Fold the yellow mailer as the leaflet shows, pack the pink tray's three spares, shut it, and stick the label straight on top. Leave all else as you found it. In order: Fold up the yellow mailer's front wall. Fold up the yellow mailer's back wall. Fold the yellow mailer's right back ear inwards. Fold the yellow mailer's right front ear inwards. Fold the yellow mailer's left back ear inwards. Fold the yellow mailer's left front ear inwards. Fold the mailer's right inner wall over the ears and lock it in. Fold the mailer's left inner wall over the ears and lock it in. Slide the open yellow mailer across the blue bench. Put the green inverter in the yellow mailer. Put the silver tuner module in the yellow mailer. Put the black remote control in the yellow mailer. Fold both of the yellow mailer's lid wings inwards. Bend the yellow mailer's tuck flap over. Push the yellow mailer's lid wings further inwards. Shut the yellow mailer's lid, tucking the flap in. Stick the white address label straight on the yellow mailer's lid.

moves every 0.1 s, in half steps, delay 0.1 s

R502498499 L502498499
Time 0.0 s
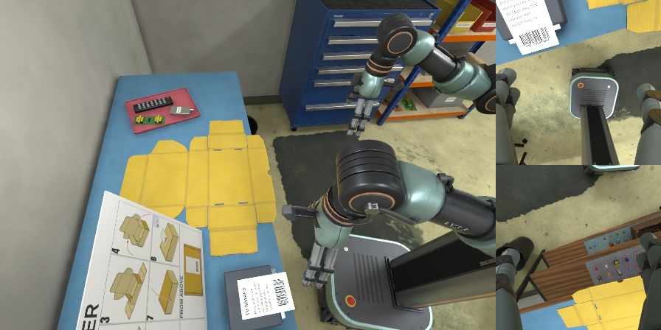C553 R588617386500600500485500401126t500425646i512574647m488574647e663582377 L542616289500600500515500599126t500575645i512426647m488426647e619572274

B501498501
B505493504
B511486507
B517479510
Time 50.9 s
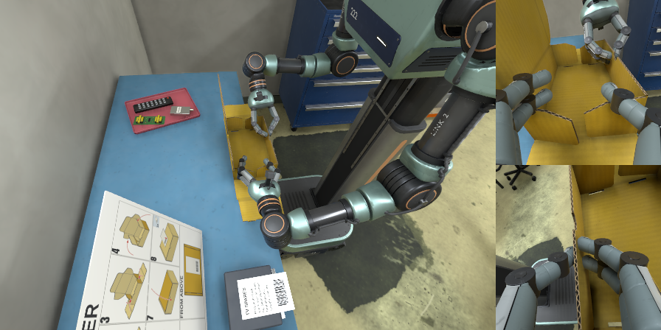C553 R528651396525563427404522486000t500493644i512506646m488510646e591611453 L517646359482515597598515515053t500533645i512463646m488463647e600610321

hold
R500500500 L504520499500500497500t500508501
hold
Lt500509501
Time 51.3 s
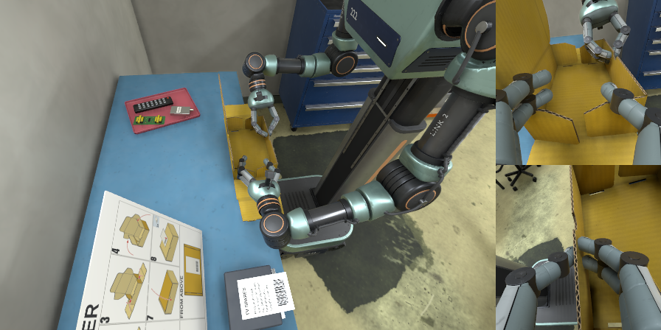C553 R528651396525563426404523486000t500493644i512506646m488510646e591611453 L517646359483515597598515515053t500534645i512463646m488464647e599610321

Rt500515492i500492497m500485493 Lt500509501
Rt500505498i500497499m500495498 L507522500t500510500
R501500502t500499500i500501500m500501500 Lt500510500
Rt500498500i500502500m500502500 Lt500511500m500499500
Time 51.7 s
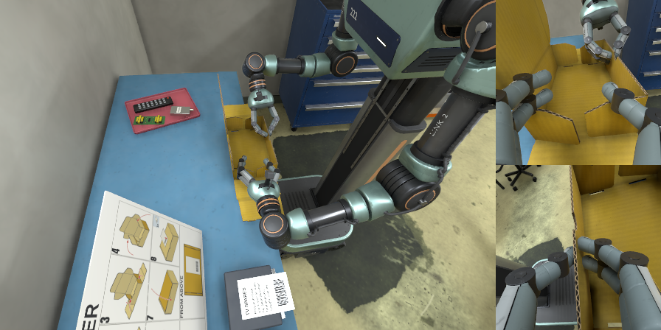C553 R528651396525563426404523486000t500493644i512506646m488510646e591611453 L517646359483515597598515515054t500535645i512463646m488464647e599610321

Rt500497500i500503500m500503500
Rt500496500i500504500m500504500 Lt500511500
Rt500490500i500512500m500510500 Lt500512500
R499498498i500510500m500508500
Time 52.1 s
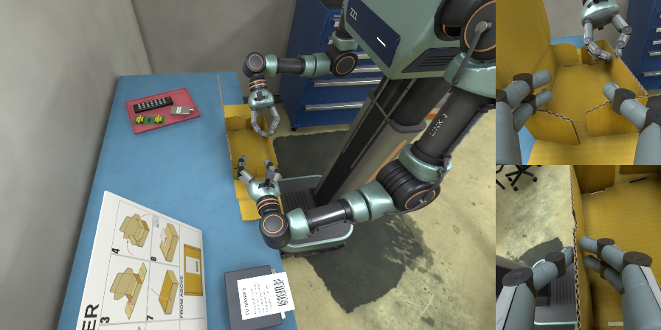C553 R528651396526563426404523486005t500489645i512509646m488513646e591611453 L517646359483515597598515515055t500536645i512463646m488463647e599610321

Rt500492501m500504501 Lt500512501
hold
Ri500502501 Lt500512501
L510522500
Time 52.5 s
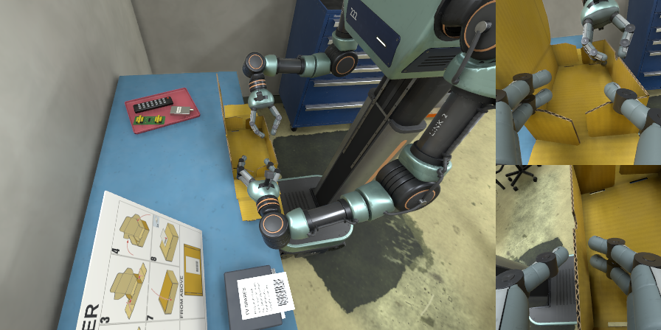C553 R528651396526563426404523486022t500480645i512519646m488520647e591611453 L517646359482515597598515515057t500538645i512463646m488463647e599610321

L513522501
R502500499 L514522502
R503494500 L516522501
R502472506499500506500
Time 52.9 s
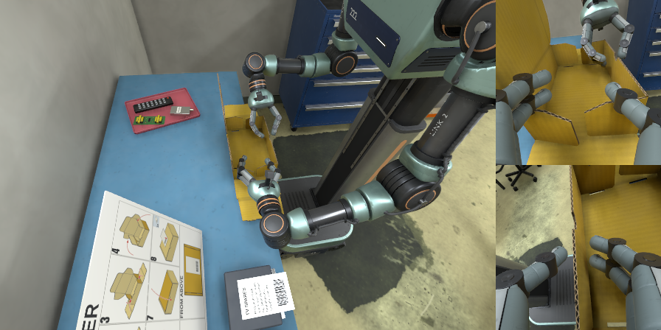C553 R528651396526563426404523486023t500479645i512520647m488520647e591611453 L517646359482515597598515515059t500538646i512463646m488462647e600610321

R498450514498498514500 Lt500510500
R497448527499496516500 Lm500501500
R493454539498496514500
R489458547496498512500
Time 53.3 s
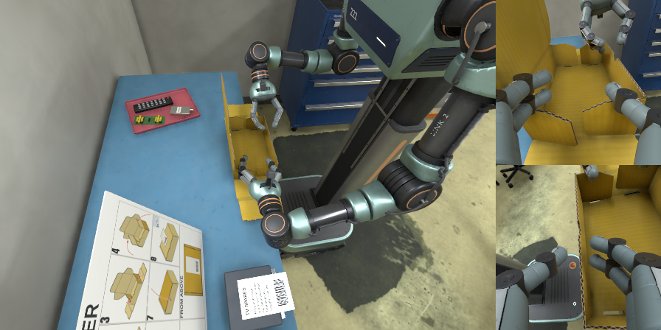C553 R528642399521564426402515485023t500479645i512520647m488520647e593611457 L518646359483515597598514515059t500539646i512463646m488462647e600610321

R490462544498498511500
R494478526497498507500
hold
hold
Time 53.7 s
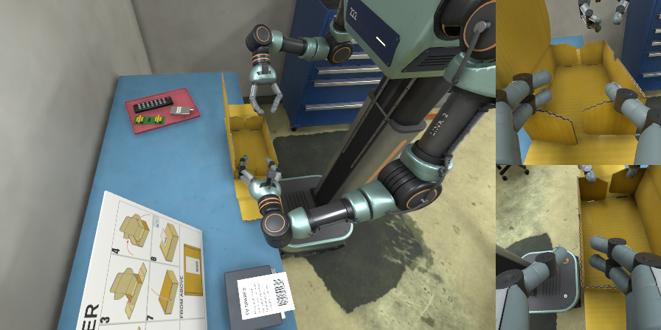C553 R526635408517564426402507483023t500479645i512520647m488520647e592609472 L518646359483515597598514515058t500539646i512463646m488463646e600610321

Lt500509499
hold
hold
R497500500 Lt500510500
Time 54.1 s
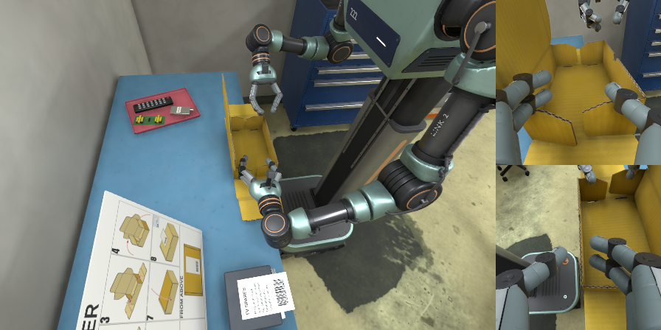C553 R526635408518564425402507483023t500479645i512520647m488520647e592609472 L518646359483515597598514515058t500538645i512463646m488463646e600610321

hold
hold
Lt500510501
hold
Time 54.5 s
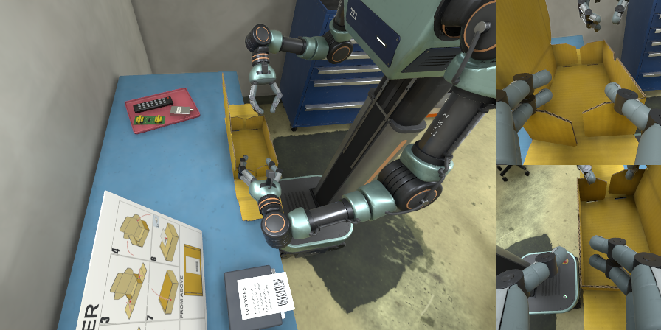C553 R526635408518564425402507483023t500479645i512520647m488520647e591609472 L518646359483515597598514515058t500538645i512463646m488463646e600610321

hold
Lm500501501
hold
R500502514500504500500t500497500i500503500m500503500
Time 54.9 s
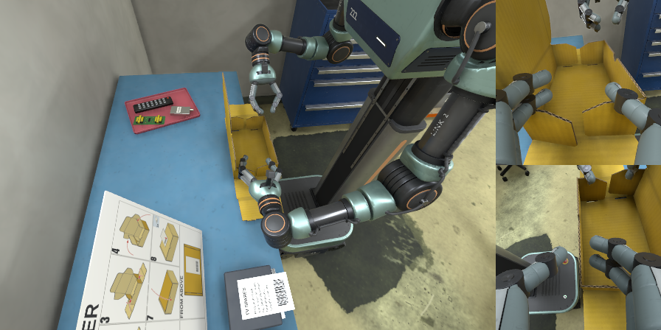C553 R526635408518564425402507483023t500479645i512520647m488520647e591609472 L518646359483515597598514515058t500538645i512463646m488463647e600610321

R505506548498514504500
R508506573495522506500t500497500
R510504579492524506500
R509504577492524506500 Lm500499499
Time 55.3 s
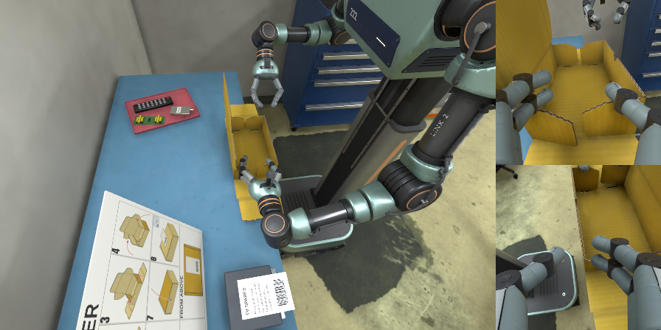C553 R527636419507563422400504494029t500476646i512523647m488522647e595601492 L518646359483515597598514515058t500538645i512463646m488464647e600610321

R510510566492528506500 Lt500509501
R516526557492538506500
R520542549492546506500
R529558541492554506500
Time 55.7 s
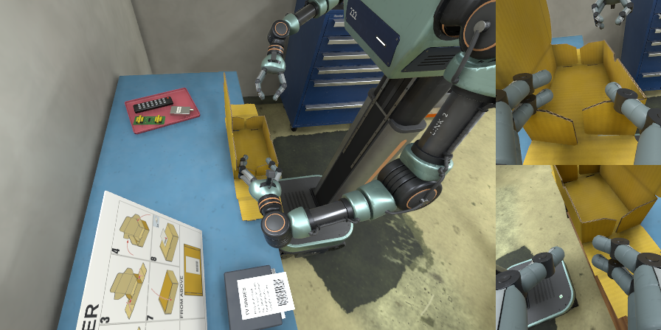C553 R530640434486558420402501518030t500476646i512523647m488522647e597575520 L518646359483515597598514515058t500538646i512463646m488464646e600610321

R531570530491562504500
R527576517492562506500 Lt500509500m500499500
R520582510493560505500 Lm500499500
R503582505493556505500
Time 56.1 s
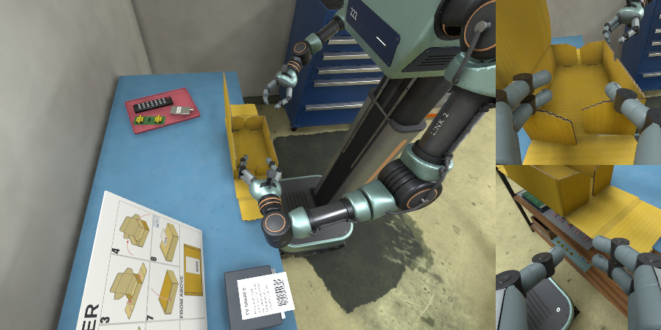C553 R536656441448551431420500560030t500476646i512523647m488522647e620575508 L518646359483515597598514515058t500538646i512463646m488463646e600610321

R487582499495554506500
R487558495498536504500
R492520496500512500500
Lm500499501
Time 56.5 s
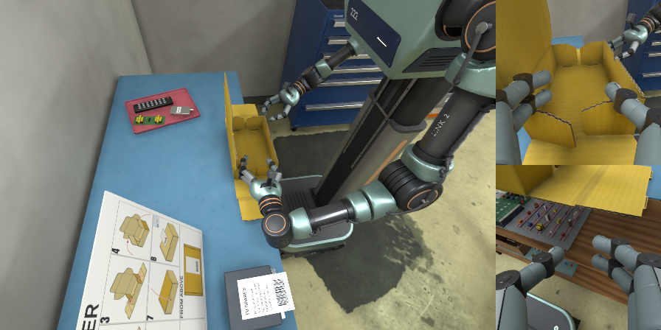C553 R534670441427547450443500582030t500476646i512523647m488522647e630586483 L518646359483515597598514515058t500538646i512463646m488463646e600610321

hold
Lt500509499
hold
hold
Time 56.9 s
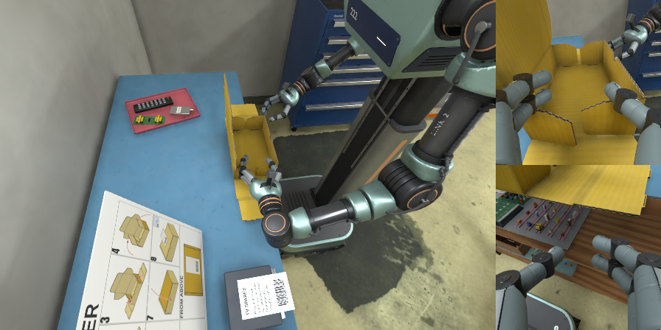C553 R534670441427547450443501582030t500476646i512523647m488522647e630586482 L518646359483515597598514515058t500538645i512463646m488462647e600610321

R498498497
hold
hold
R482500496
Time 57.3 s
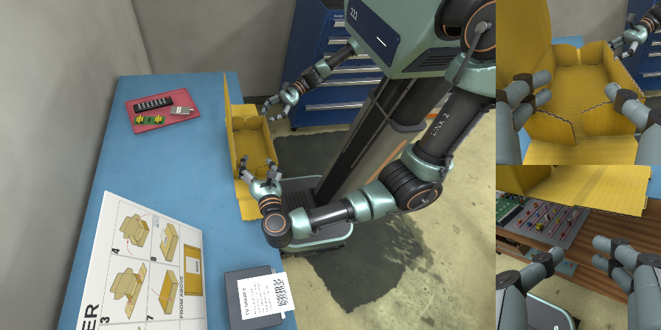C553 R534670441427547450443501582030t500476646i512523647m488522647e630586482 L518646359483515597598514515058t500538645i512463646m488462647e600610321

R463500492 Lt500510501m500500499
R455498493500502500500 Lm500501499
R455494493503500500500
R470474492508494504500
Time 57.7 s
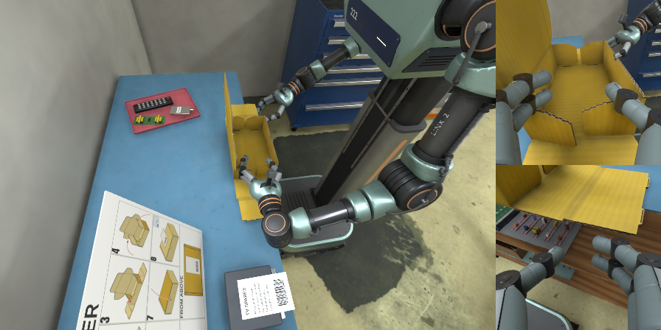C553 R527670440427547450444500583030t500476646i512523647m488522647e627589482 L518646359483515597598514515058t500539645i512463646m488464646e600610321

R481450494511488509500
R488440494518480514500
R491440491525472521500 Lt500508501m500499501
R495450489530464528500
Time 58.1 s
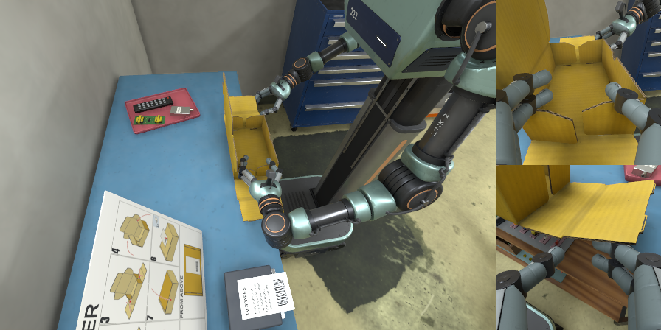C553 R523659439429547447435486575030t500476646i512523647m488522647e626587486 L518646359483515597598514515058t500539645i512463646m488464646e600610321

R496458488532458534500i500499499 Lm500499501
R495466486528456536500 Lm500499500
R492472486525454539500 Lt500508500
R490478485523452540500
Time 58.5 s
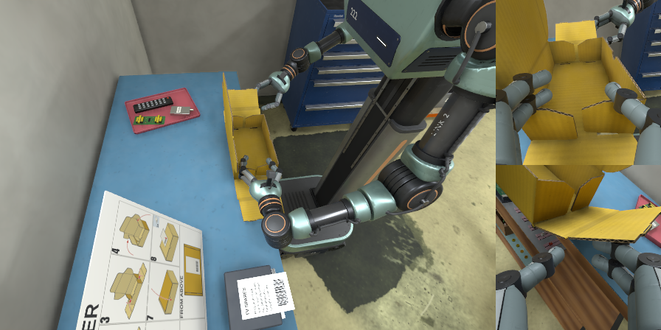C553 R522651436436543436424454545030t500476646i512523646m488522647e624584495 L518646359483515597598514515058t500538646i512463646m488463647e600610321

R487482485522452541500
R487484485519452540500
R484486484518450539500
R483486483515448538500i500501501
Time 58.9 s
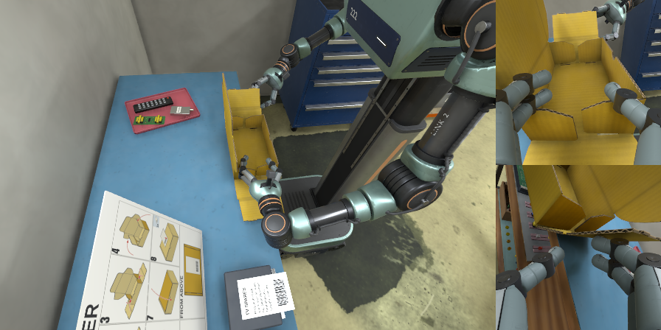C553 R520647433451537421433426508029t500476646i512522646m488522647e615585503 L518646359483515597598514515058t500538646i512463646m488463647e600610321

R482488481512448538500
R480490480509448537500i500502501
R482490478509446537500i500503501 L506522498
R489490474506444535500
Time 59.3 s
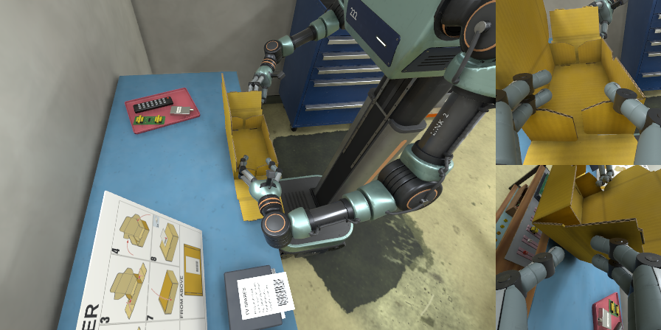C553 R517644429475534409461411478029t500476646i512521646m488522647e602591504 L518646359483515597598514515058t500538646i512463646m488463647e600610321

R495490469500444532500
R501490463498442531500i500503501
R506490464495446528500i500503501 Lm500501500
R507492475497466517500i500503501
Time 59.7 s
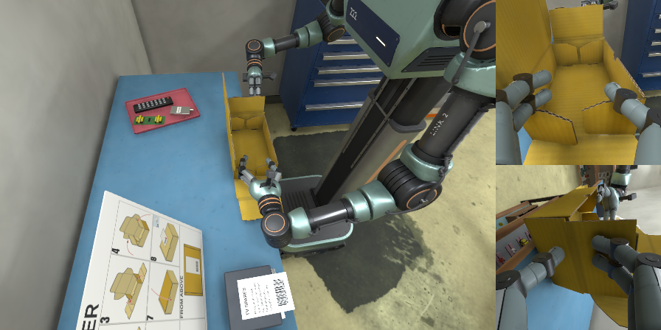C553 R517642422507531405497405468029t500476646i512522647m488522647e589600496 L518646359483515597598514515058t500538646i512463646m488463647e600610321

R503498490499488506500
hold
hold
hold
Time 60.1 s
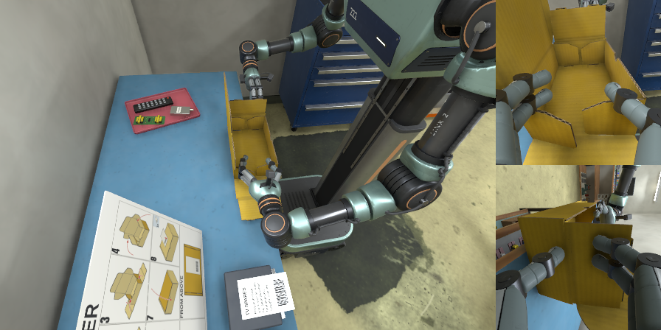C553 R518641420515531406505405470030t500476646i512524647m488522647e584604491 L518646359483515597598514515058t500538646i512463646m488463647e600610321

Lt500508500
R497500492510500500500i500501500 L509520499t500511499i500497500m500497500
R492500479527502503500 L509516499m500496500
R486498470536502506500 L508512497t500512500m500496500
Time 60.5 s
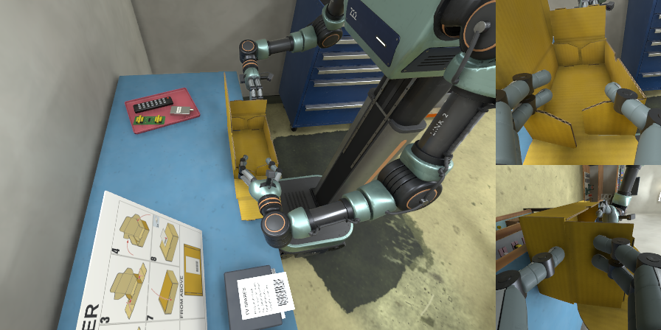C553 R517642419515536408505407464030t500476646i512524647m488522647e584604490 L518646359483515597598514515059t500539645i512462646m488463647e600610321

R486498470539500507500 L508510497
R489502474539500507500 L506506498m500497500
R490504480539502507500i500501500m500501500 L506504498t500504500i500501500m500499500
R492504486532502507500i500501500 L503502498t500493500i500504500m500505500
